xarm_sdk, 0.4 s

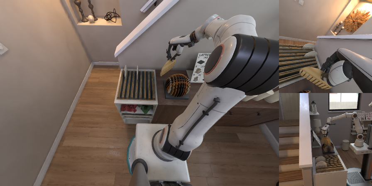R 637 -69 352, 4 4 -100, 73 68 6, 0, tips 22 55 176, 34 76 178, 9 77 178, -14 60 80, -31 59 73. Base. Camera 11 158 811, 54 2 -84, 3 -100 0
arm.set_servo_cartesian([637.1, -68.9, 351.6, 176.7, -0.1, 132.6])
arm.set_gripper_position(1)
arm.move_thumb(21.6, 55.0, 176.2)
arm.move_index(34.0, 76.3, 178.1)
arm.move_middle(9.3, 76.7, 177.6)
arm.move_ring(-14.1, 60.1, 79.7)
arm.move_little(-30.9, 59.2, 72.6)
base.move(0.0, 0.0, 0.0)

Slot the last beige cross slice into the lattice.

arm.set_servo_cartesian([588.1, -120.8, 352.5, 177.4, 0.0, 115.4])
arm.set_gripper_position(0)
arm.move_thumb(22.6, 67.5, 172.3)
arm.move_index(32.6, 71.0, 175.9)
arm.move_middle(8.7, 70.1, 174.7)
arm.move_ring(-14.5, 59.7, 79.9)
arm.move_little(-30.3, 59.2, 72.5)
